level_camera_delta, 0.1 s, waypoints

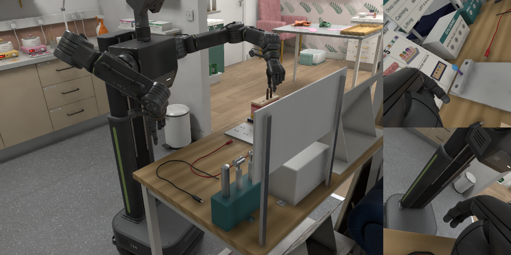R -159 501 991, 0 100 0, -22 0 98, 64, tips 13 1 104, 20 77 105, 6 78 105, -8 34 55, -18 33 50. L 309 459 1303, -2 100 -3, -13 3 99, 26, tips 12 -13 104, 13 -66 106, 6 -36 62, -8 -34 55, -18 -32 50. Base. Camera 1495, -3 43 90, 100 6 0

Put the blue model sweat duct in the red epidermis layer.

R499500500500500500499t500500500i500500500m500500500r500500499l501500500 L500509407501485499499t500500500i500500500m500500500r500500499l500500500 B500499499
